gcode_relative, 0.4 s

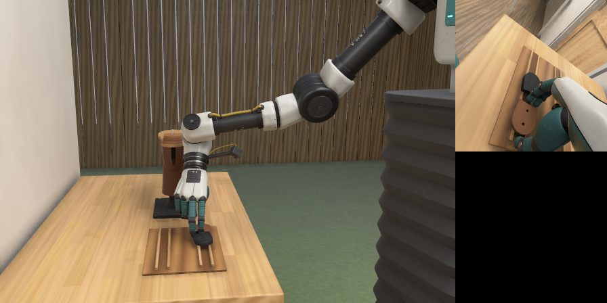R 458 -375 25, 1 1 -100, 38 93 2, 60, tips 15 10 124, 24 84 125, 6 84 126, -10 40 66, -21 39 59. Base. Camera 731 650 420, -31 -93 -20, -95 32 0

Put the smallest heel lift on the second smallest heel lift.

G91 G1 X-0.6 Y-0.6 Z0.2 A0.0 B0.0 C0.0 S52.8
M100 (thumb) 0.0 4.7 0.0
M100 (index) 0.0 -5.6 0.0
M100 (middle) 0.0 -5.8 -0.8
